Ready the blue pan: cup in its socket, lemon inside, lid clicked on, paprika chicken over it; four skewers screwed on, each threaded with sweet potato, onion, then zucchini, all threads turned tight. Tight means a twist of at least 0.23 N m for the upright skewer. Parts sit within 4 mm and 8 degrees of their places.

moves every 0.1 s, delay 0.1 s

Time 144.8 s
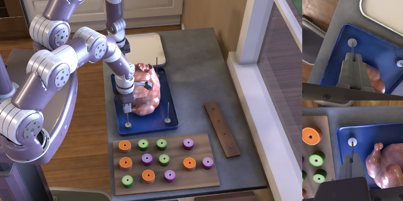C549 R477814513500600500473500596004e454698482 L466816580500600500598500520004e460689572

hold
L498499500501501500500
hold
hold
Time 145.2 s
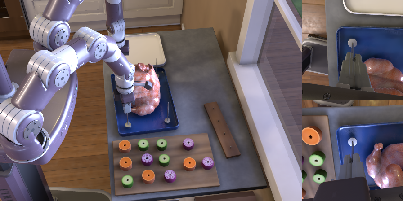C549 R477814513500600500473500596004e454698482 L466816580500600500600500501004e460689572

L499499499500500500500
hold
hold
hold
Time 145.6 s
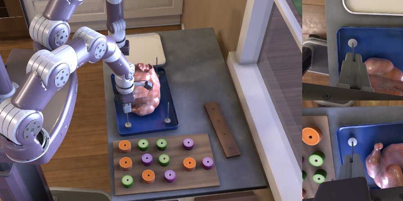C549 R477814513500600500472500596004e454698482 L466816580500600500600500500004e460689572

L499499499500500500500
hold
hold
hold
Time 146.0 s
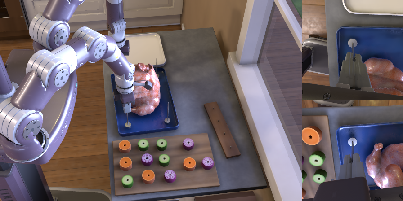C549 R477814513500600500473500596004e454698482 L466816580500600500600500500004e460689572

R499499499500500500512 L499499499500500500512
hold
hold
hold
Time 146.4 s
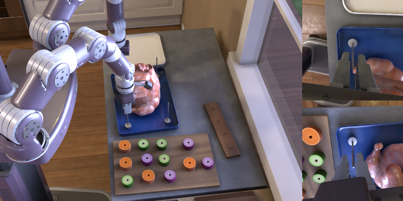C549 R477814513500600500473500596016e454698482 L466816580499600500600501500016e460689573

hold
L498499499500484499500
L498499500500461499500
L497499500500448500500
L498500499500445500500
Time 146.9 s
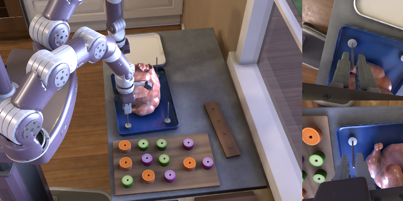C549 R477814513500600500473500596016e454698482 L465816580500600500589500545016e460689573

L499500499500445500500
L499499499500445499500
L498499499500445499500
L498499499500445500500
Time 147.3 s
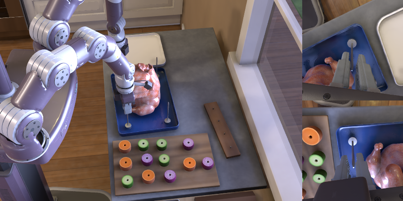C549 R477814513500600500473500596016e454698482 L466816581500600500527500596016e459689573

L498499498500445500500
L499499498500446499500
L499499499500445499500
L499499499500445499500
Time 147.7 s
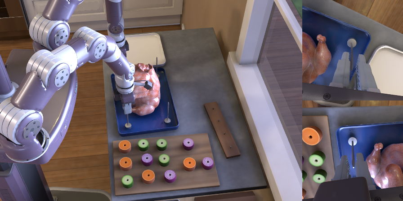C549 R477814513500600500473500596016e454698482 L466816581500600500447500585016e459689572

L498499499500445500500
L499499499500445500500
L499499498500445499500
L499499498500445499500
